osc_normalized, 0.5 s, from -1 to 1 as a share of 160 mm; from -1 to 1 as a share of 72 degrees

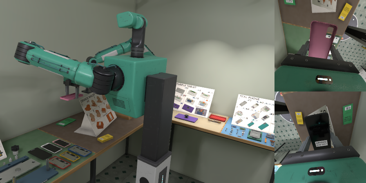R 558 -154 337, 0 1 -100, 99 13 0, 70. L 520 55 338, 0 1 -100, -99 -13 0, 74. Base. Camera -667 1013 801, 55 -79 -26, -81 -58 7

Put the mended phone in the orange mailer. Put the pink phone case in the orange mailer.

[0.008, 0.044, 0.002, -0.003, 0.000, 0.000, -0.12, 0.008, 0.044, -0.006, -0.003, 0.000, 0.000, -0.20, -0.026, -0.198, -0.019]
